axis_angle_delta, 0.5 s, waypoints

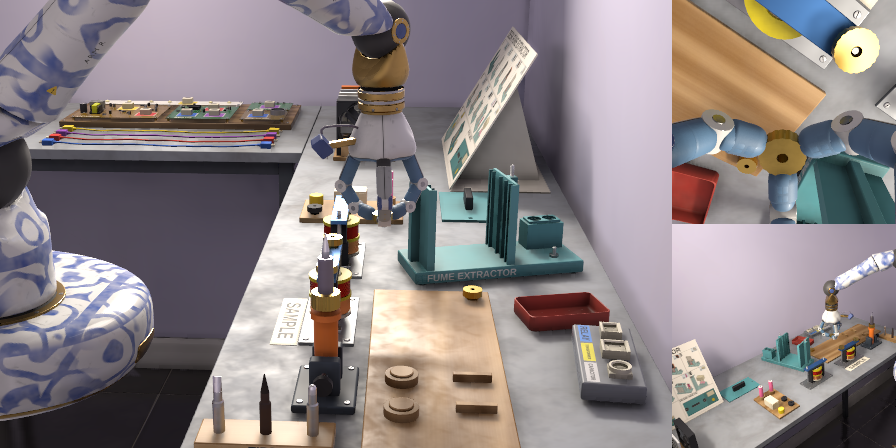R 502 212 127, 2 0 -100, -14 99 0, 22, tips 0 -20 132, 16 9 132, -16 8 132. Camera 607 -996 525, -13 94 -31, 99 14 0

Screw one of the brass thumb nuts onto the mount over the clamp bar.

position: -2.7 4.7 2.0; rotation: -0.01 -0.09 1.00 55.4; gripper: 0.7; thumb: 0.0 0.5 -0.3; index: -0.7 -0.4 -0.5; middle: 0.7 -0.4 -0.4
